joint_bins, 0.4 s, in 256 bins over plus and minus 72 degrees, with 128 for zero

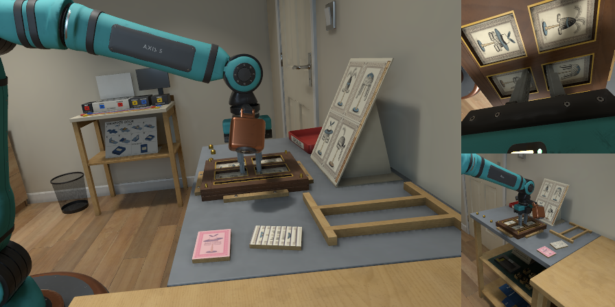R joints -13 10 101 0 69 94, 721 150 35, 0 0 -100, 99 15 0, 29. Camera 801 -584 293, -16 95 -28, 99 14 -11

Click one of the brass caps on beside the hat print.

125 126 125 128 133 131 68
